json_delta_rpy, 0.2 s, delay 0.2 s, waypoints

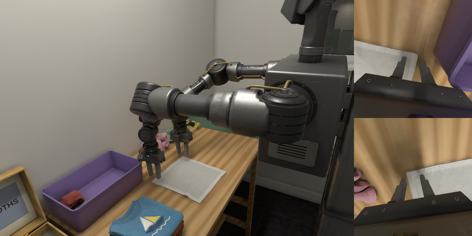R 573 -99 40, -7 0 -100, -100 2 7, 36. L 580 129 41, -7 0 -100, 100 -3 -7, 36. Base. Camera -9 794 662, 52 -77 -37, -83 -55 -4

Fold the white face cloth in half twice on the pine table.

{"right": {"position": {"x": 2.3, "y": -0.2, "z": -13.9}, "rotation": {"roll": -0.1, "pitch": -1.2, "yaw": -0.1}, "grip": 0.35}, "left": {"position": {"x": 2.5, "y": -0.2, "z": -13.7}, "rotation": {"roll": -0.2, "pitch": -1.3, "yaw": 0.3}, "grip": 0.35}, "base": {"forward": 0.3, "left": 0.0, "turn_left": 0.0}}
